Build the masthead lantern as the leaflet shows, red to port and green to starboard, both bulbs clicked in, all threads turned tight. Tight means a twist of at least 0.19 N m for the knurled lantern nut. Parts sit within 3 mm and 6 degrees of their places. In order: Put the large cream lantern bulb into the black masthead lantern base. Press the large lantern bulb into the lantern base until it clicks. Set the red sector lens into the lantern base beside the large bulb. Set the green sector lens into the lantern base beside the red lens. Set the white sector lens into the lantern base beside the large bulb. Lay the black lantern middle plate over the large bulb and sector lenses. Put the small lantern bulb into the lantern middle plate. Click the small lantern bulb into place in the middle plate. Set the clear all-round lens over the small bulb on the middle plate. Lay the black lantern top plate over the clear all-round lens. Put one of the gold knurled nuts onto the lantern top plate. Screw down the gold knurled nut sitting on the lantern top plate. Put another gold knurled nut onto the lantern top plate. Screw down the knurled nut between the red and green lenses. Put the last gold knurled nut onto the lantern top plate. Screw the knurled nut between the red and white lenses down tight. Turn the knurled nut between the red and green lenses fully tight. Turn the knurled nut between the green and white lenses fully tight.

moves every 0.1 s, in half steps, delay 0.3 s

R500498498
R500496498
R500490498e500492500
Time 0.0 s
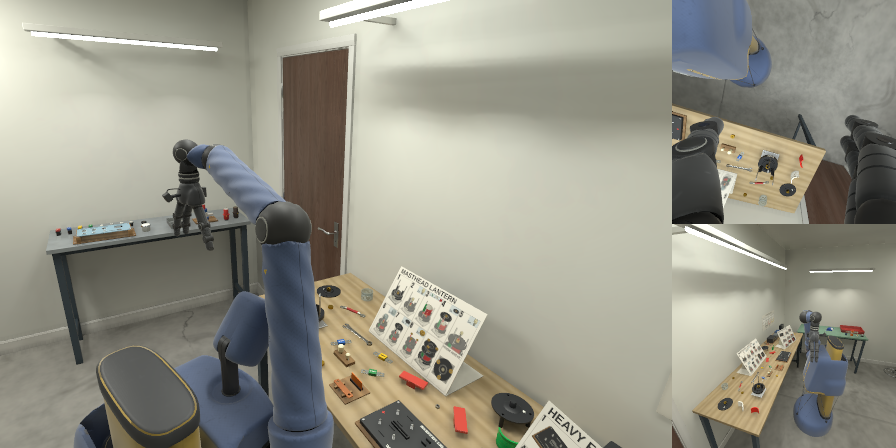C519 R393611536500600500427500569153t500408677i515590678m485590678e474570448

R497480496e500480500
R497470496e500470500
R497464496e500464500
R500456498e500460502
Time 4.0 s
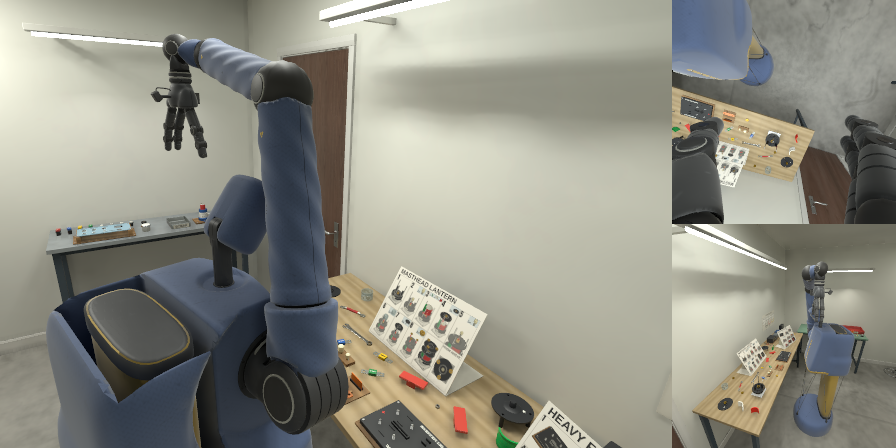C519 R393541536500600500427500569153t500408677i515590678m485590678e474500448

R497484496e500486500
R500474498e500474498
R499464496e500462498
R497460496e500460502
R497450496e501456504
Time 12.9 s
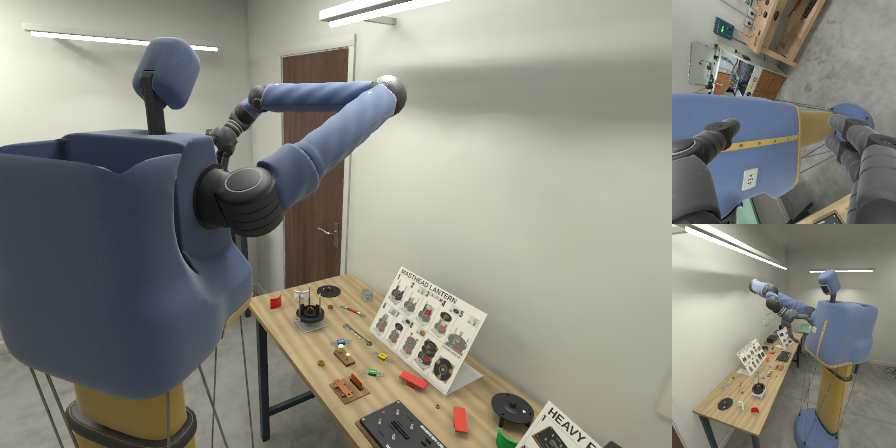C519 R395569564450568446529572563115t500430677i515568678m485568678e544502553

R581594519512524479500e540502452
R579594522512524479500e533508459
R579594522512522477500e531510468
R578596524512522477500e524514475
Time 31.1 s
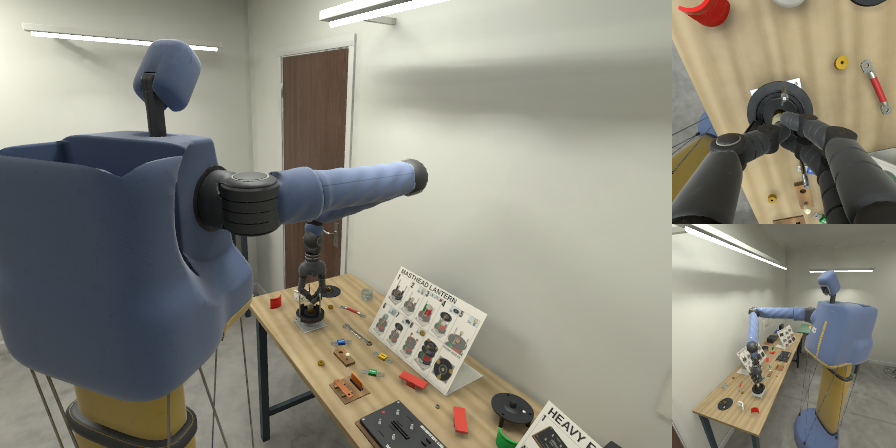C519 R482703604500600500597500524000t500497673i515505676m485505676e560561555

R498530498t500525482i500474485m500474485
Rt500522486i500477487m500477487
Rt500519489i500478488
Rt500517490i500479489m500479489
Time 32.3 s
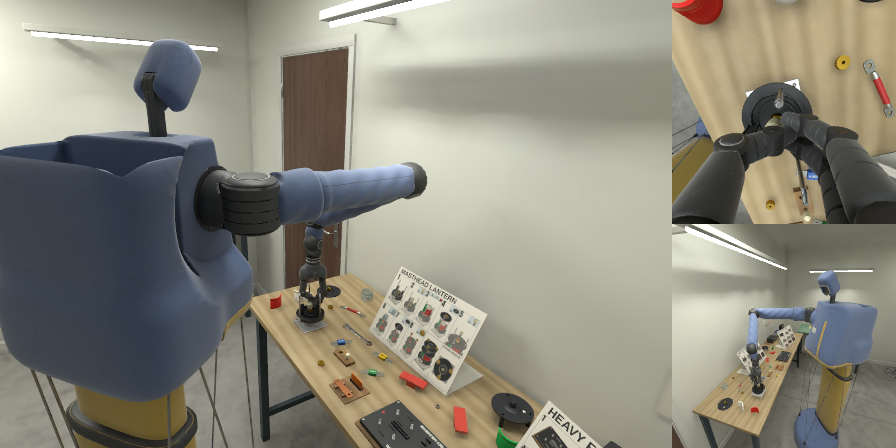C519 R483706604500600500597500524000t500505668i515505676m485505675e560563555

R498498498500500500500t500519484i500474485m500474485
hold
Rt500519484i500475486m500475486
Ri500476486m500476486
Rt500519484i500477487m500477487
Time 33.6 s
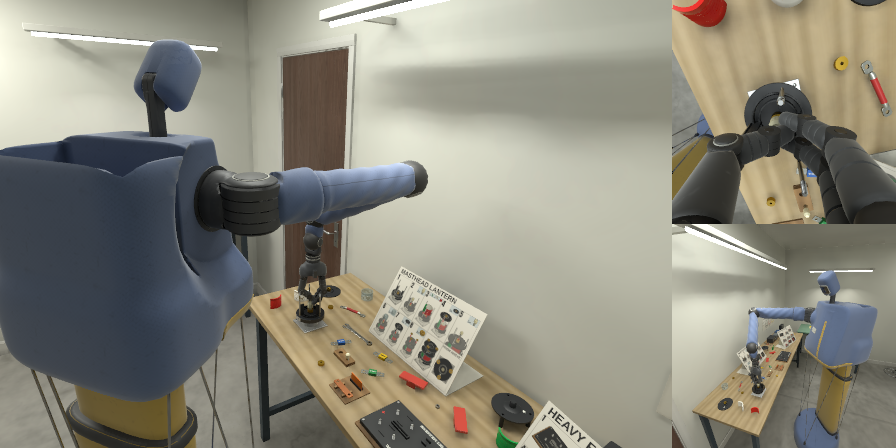C519 R482702604500600500597500524000t500500667i515502675m485502675e560561554

Rt500471507i500526505m500526505
R496498499t500483504i500516502m500516502
Rt500493503i500506500m500506500
Rt500499503i500500499m500500499
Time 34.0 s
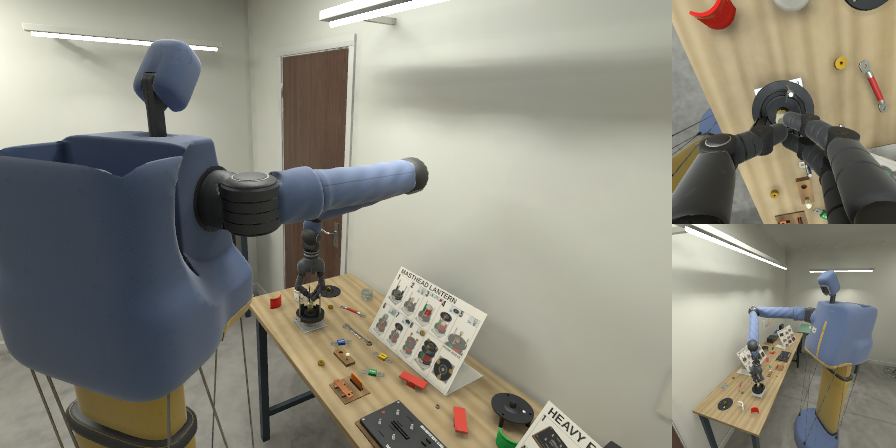C519 R480699603500600500597500524014t500481672i515518679m485517679e560559555

Rt500502503
Rt500504502i500498499m500498499
Rt500501501i500496499m500497499
R500502500t500506499i500493499m500494499
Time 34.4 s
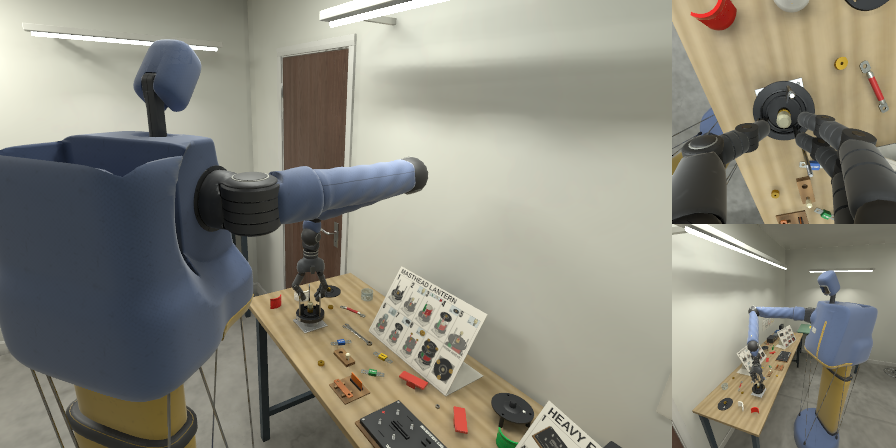C519 R480699603500600500597500524034t500470676i515527680m485527679e560559555

R500508500t500506499
R500508500t500506499i500494500m500495500
R498502500t500505500i500495500m500495500
R496498501502500500500t500504500i500495500m500495500
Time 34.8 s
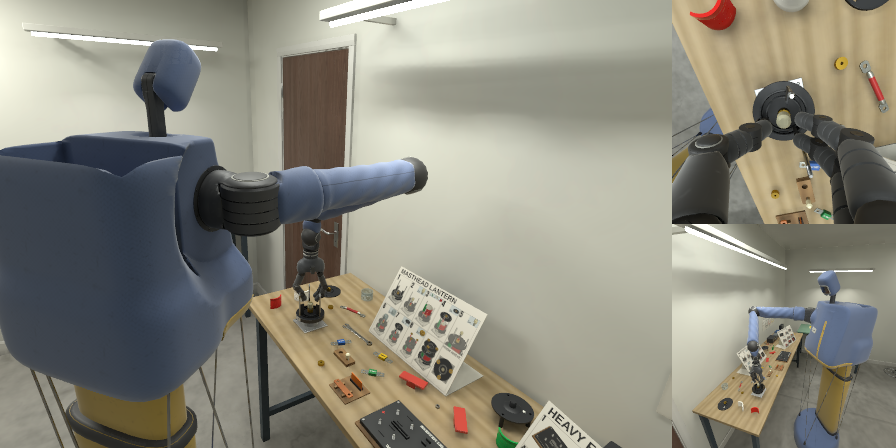C519 R481700603500600499597500524023t500476677i515521678m485522678e560560555

R496496499t500505500i500494499m500494499
Rt500505500i500494500m500495500
Rt500505500i500494500m500495500
Rt500505500i500495500m500495500
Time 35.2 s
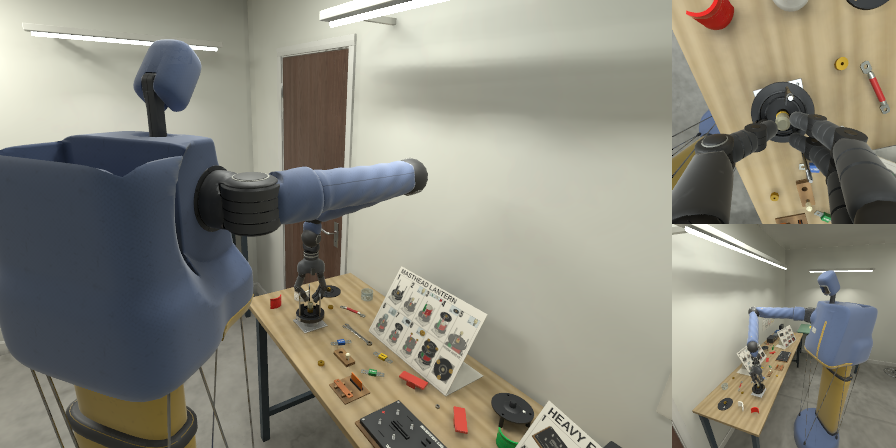C519 R481701604500600500597500524012t500481677i515515678m485516678e560560555

Rt500505500i500495500m500495500
R498498498t500505500m500495500
R498500498t500501500m500499500
Rt500512495i500490496m500491496
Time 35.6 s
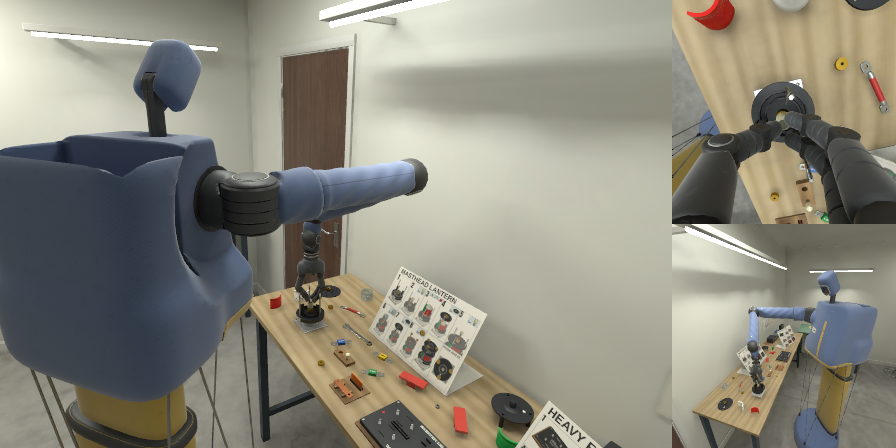C519 R481700604500600500597500524000t500487677i515509678m485510678e560560555

R498500498t500525486i500480489m500480490
R498500498t500534478i500473484m500473485
R498502498t500526484i500478488m500479489
Rt500519488i500484491m500485492
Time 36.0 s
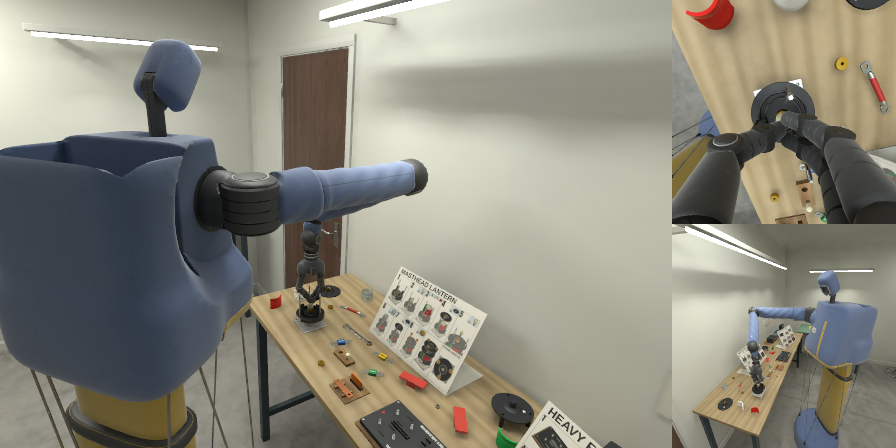C519 R481701604500600500597500524000t500494675i515504677m485504676e560561555

Rt500513492i500488494m500489495
Rt500508495i500493496m500494497
Rt500503498i500498499m500499499
Rt500497500i500502501m500503501
R496502499t500496501i500503501m500504501
R496508499
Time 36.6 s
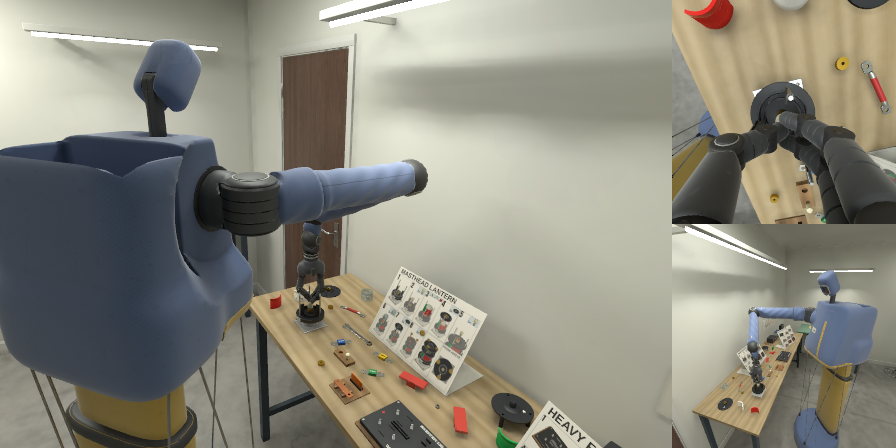C519 R481701604500600500597500524000t500494674i515504677m485504676e560561555

R498512498
R498512498t500501500i500499500m500499500
R498516498i500498499
R498520498t500503499i500497499m500498500
R500522498
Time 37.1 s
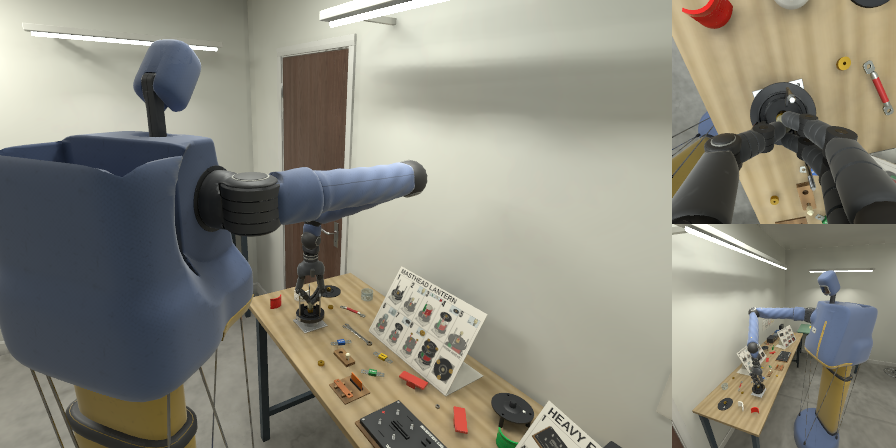C519 R481703604500600500597500524000t500491675i515506677m485507677e560562555

hold
Rt500504500
hold
hold
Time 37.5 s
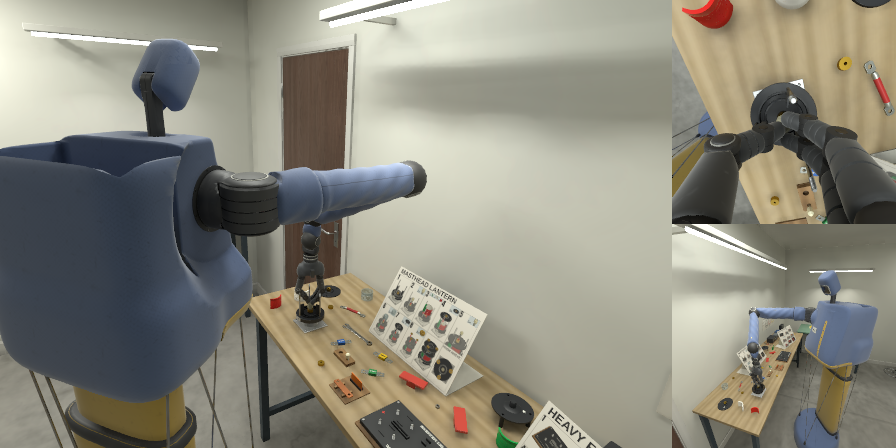C519 R480703604500600500597500524000t500490675i515505677m485507676e560563555

hold
R500524498
R502528500
R502530500
R504534499
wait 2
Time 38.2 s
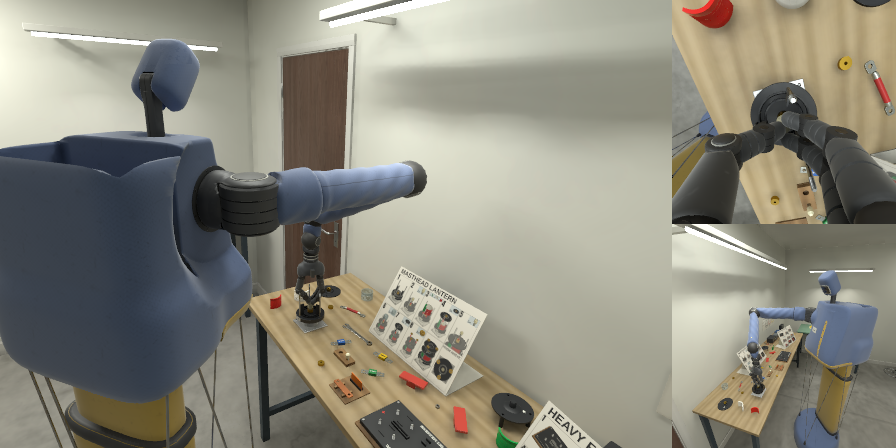C519 R480703604500600500597500524000t500491675i515506677m485507677e560563555

R502526500
R502516500
R502506500
R502496500
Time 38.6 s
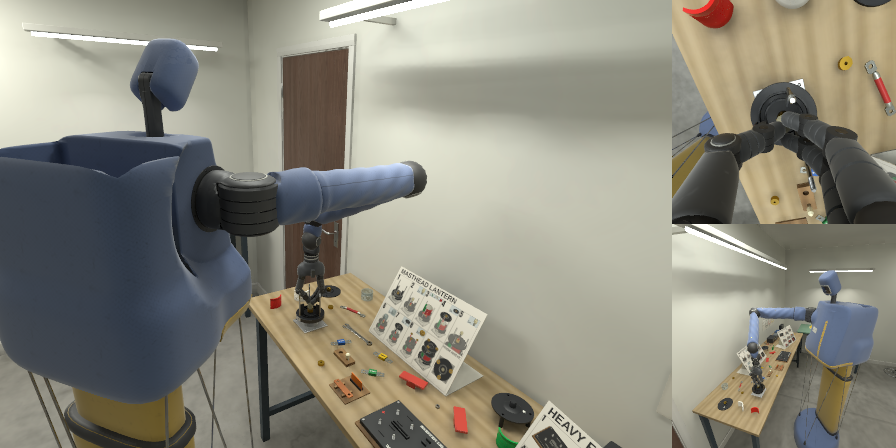C519 R480703604499600500597501524000t500490675i515506677m485507676e560563555

R500486498t500504499i500497499m500497499
R497478496m500498500
R493474495t500499499i500502500m500503500
R491476496t500491501i500511501m500511501e502482498
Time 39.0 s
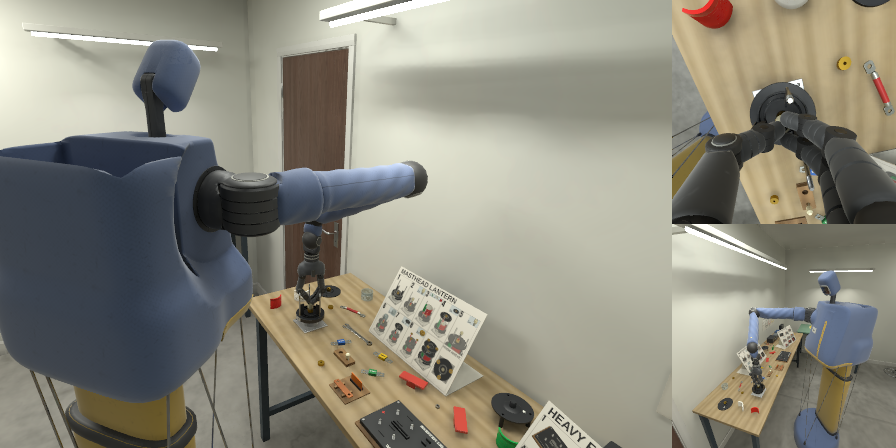C519 R481702604500600500597500524000t500491676i515504677m485506677e560562555

Rt500485501i500517501m500516501e500490500
R496494501500500500500i500515501m500514501
hold
hold
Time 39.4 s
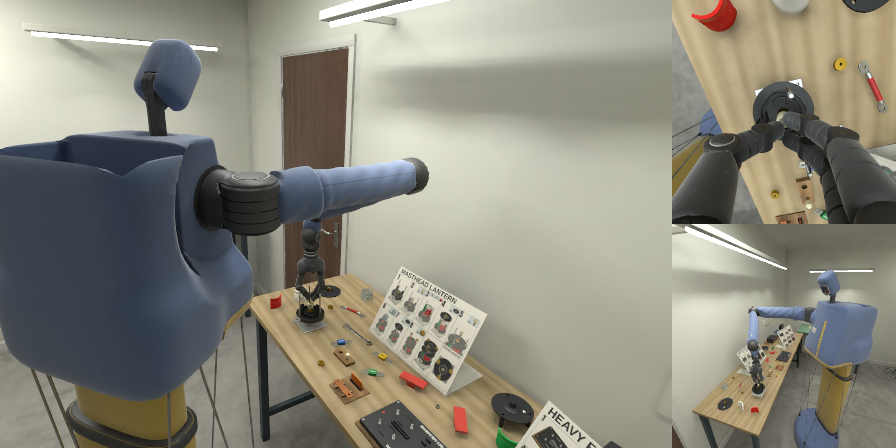C519 R480698603500600500597500524008t500484676i515513678m485514678e560559555

hold
Ri500501500
R497496496t500499500i500502500m500501500
R497486496
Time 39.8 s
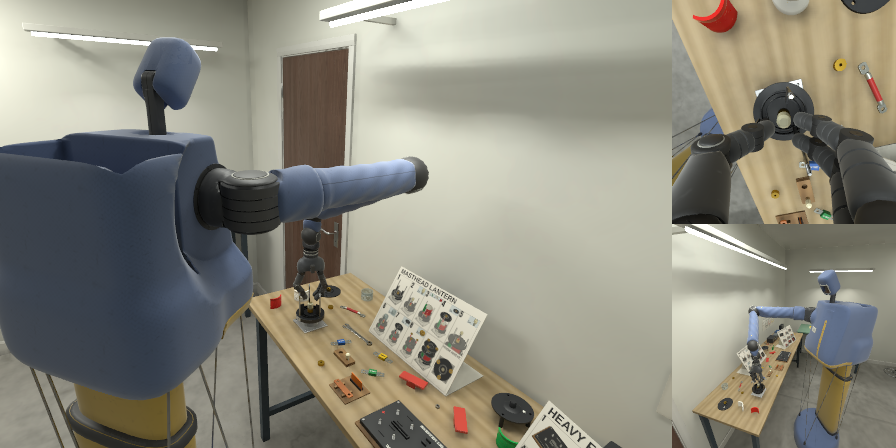C519 R480698604500600500597500524024t500476676i515522678m485523678e560559555

R498474498t500499500i500501500
R498458498
R498446498
R498444498
R496448499
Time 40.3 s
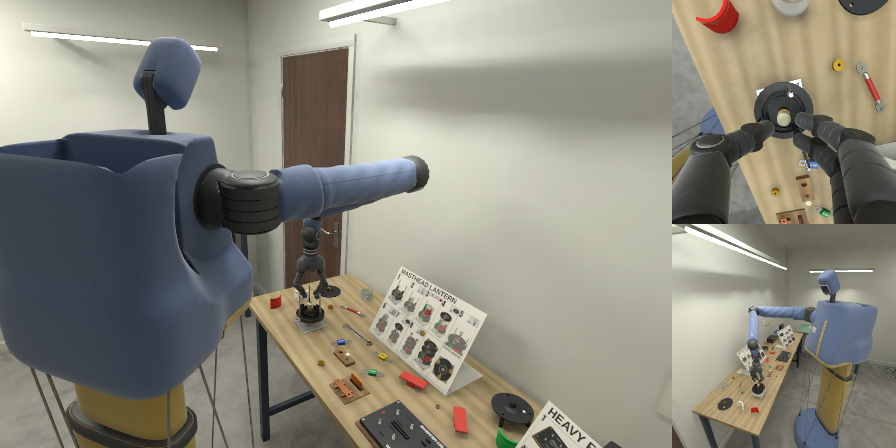C519 R480695604500600501597500524026t500475676i515524678m485523678e561556553

R495460497
R498472498
R498486500
R498494498
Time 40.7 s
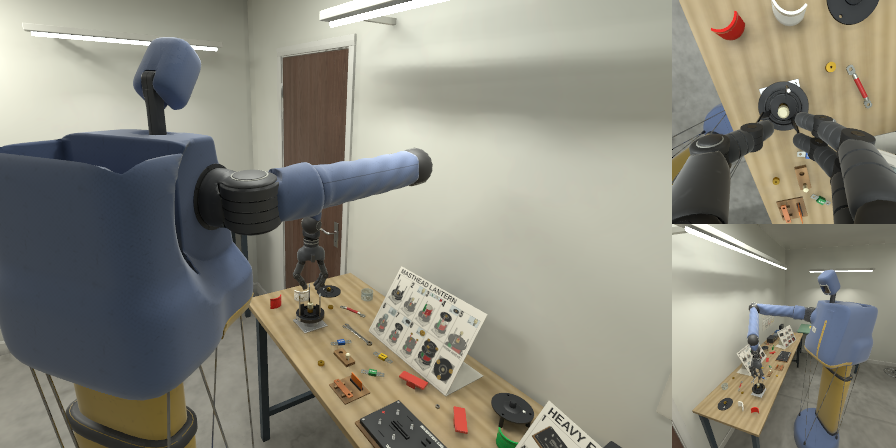C519 R480684603500600501597500524026t500475676i515524678m485523678e562550552

hold
hold
R487494505502502500500t500498500i500502500m500502500
R474490511506508499500e490496512
